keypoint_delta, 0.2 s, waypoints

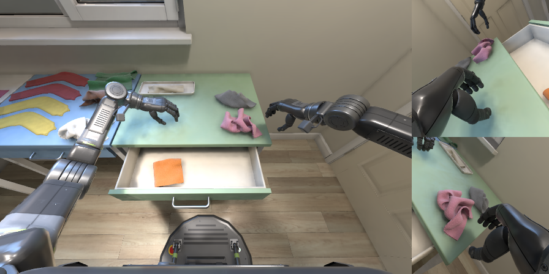R 272 435 381, -10 98 19, -47 -21 85, 54, tips 15 12 124, 21 82 125, 4 82 125, -12 82 121, -28 85 109. L -163 491 436, 33 94 4, -93 34 -12, 46, tips 15 -16 125, 21 -77 126, 4 -77 125, -13 -78 122, -28 -80 110. Base. Head 0 48. Camera 1290, 0 82 58, 100 0 0

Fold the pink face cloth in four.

R503510497505502497489500498t500498500i500502500m500502500r500502500l500501500 L500500500496501499504498500t500500500i500500500m500500500r500500500l500500500 E499500
